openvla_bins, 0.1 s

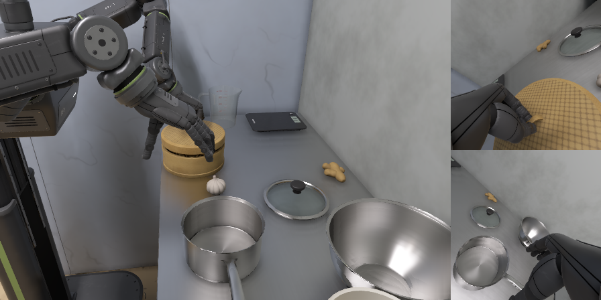R -79 4 550, -2 87 49, 99 -5 14, 81, tips 13 -10 103, 18 89 104, 3 90 105, -11 90 102, -24 88 86. L -99 -72 1032, 1 88 47, -95 16 -27, 1, tips 13 -32 104, 14 -46 106, 3 -46 105, -11 -41 103, -23 -41 92. Camera 570, 2 -87 -49

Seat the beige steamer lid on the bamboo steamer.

128 128 128 128 128 128 255 128 128 128 128 128 128 128 128 128 128 128 128 128 128 128 128 130 129 128 128 128 0 128 130 130 128 127 129 128 126 129 128 128 128 128 128 128
